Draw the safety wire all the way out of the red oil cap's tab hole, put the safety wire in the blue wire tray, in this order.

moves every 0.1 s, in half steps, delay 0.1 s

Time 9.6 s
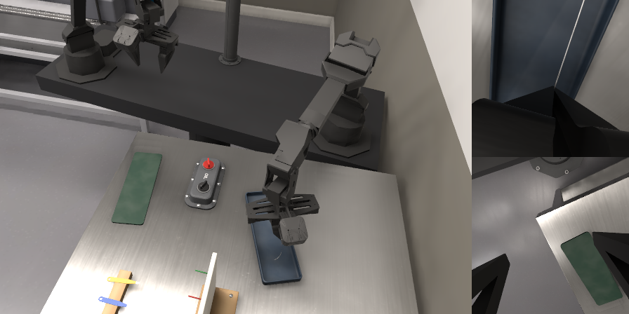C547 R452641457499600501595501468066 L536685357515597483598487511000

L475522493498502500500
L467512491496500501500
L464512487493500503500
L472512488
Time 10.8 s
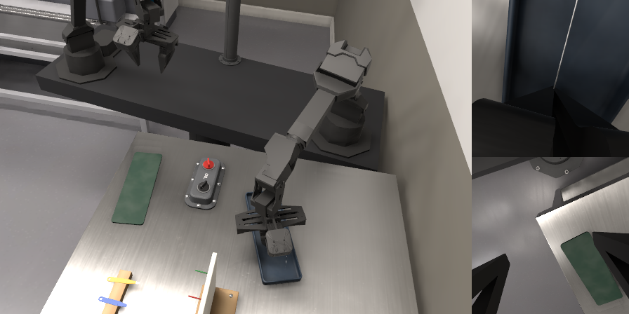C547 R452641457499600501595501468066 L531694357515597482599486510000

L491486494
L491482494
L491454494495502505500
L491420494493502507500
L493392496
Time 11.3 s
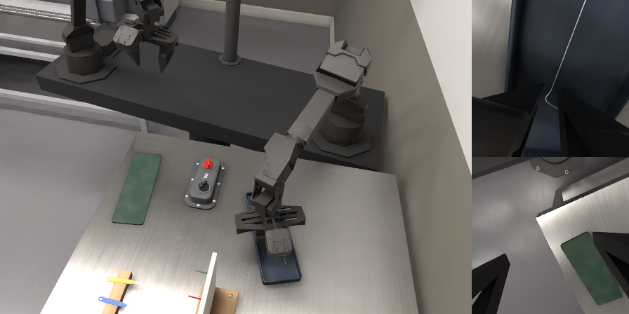C547 R452641457499600501595501468066 L531694357515597482599487510013

L496368501490500508519
L510360520491500506500
L526366544493500505524
L538372565
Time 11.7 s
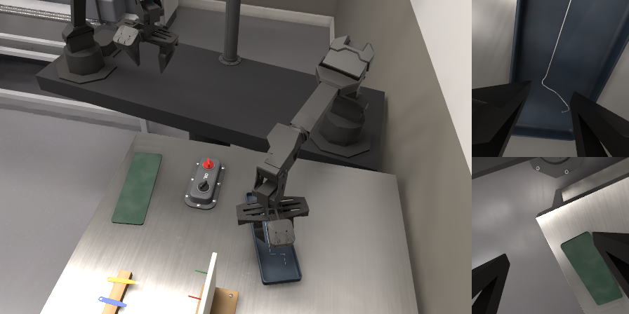C547 R452641457499600501595501468066 L531685358515597483599486510032

L546378576495502505512
L541390569
L533404558
L521426539
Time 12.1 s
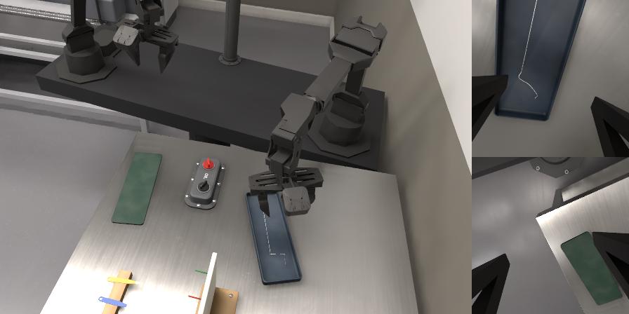C547 R452641457499600501595501468066 L537671368515597483599486509066

hold
hold
hold
hold
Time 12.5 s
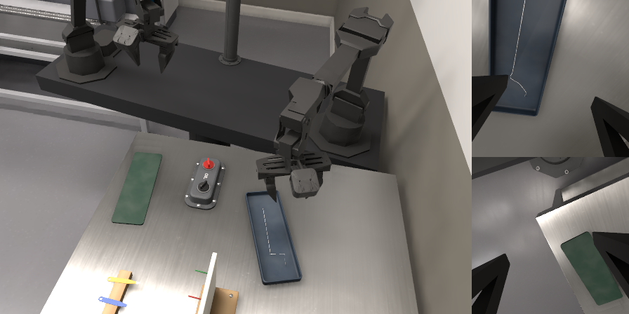C547 R452641457499600501595501468066 L540666372515597483599486509066

hold
hold
hold
hold
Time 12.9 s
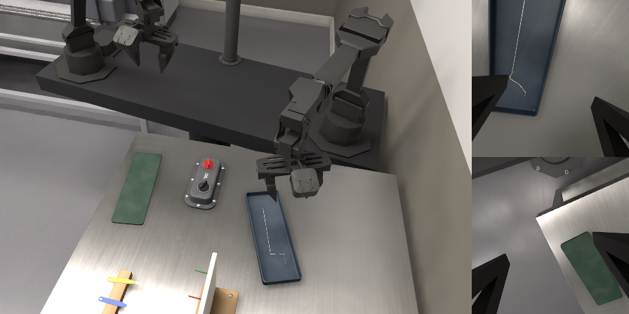C547 R452641457499600501595501468066 L540666372515597483599486509066

hold
hold
hold
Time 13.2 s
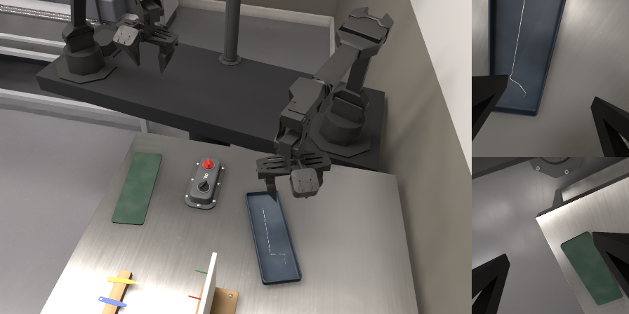C547 R452641457499600501595501468066 L540666372515597483599486509066

hold
hold
hold
hold
hold
L501468504493500505500
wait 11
L498466502
done
